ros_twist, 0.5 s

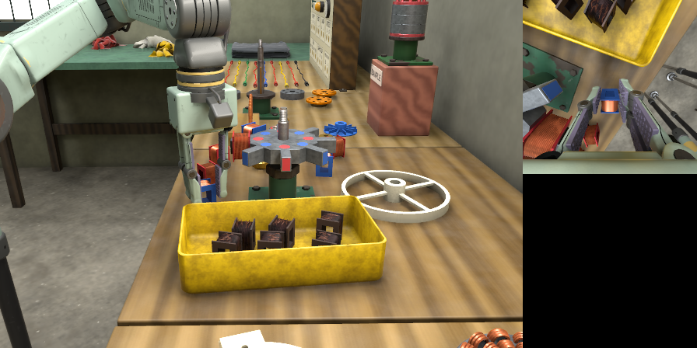R 552 61 54, 0 0 -100, -85 -53 0, 29. Base. Camera 708 -534 328, -12 92 -38, 99 12 -1

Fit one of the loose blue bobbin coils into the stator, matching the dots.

twist: {linear: {x: 0.071, y: -0.127, z: 0.151}, angular: {x: 0.01, y: 0.00, z: 0.21}}
gripper: {position: 0.020}
cmd_vel: {linear: {x: 0.000, y: 0.000}, angular: {z: 0.000}}
